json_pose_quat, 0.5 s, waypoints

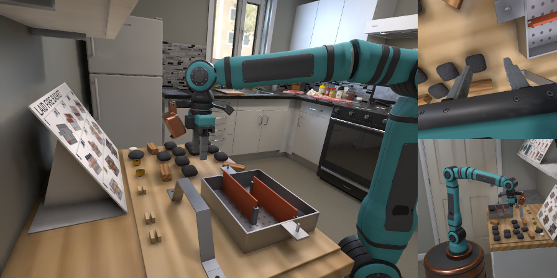R 599 -191 100, -1 5 -100, -17 98 5, 57. Camera 716 420 355, -22 -92 -32, -98 20 7
{"arm": {"position": [0.599, -0.191, 0.100], "rotation": [0.004, 0.085, -0.996, -0.027], "gripper": 0.057}}

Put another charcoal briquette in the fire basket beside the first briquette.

{"arm": {"position": [0.623, -0.218, 0.062], "rotation": [-0.001, 0.084, -0.997, 0.000]}}
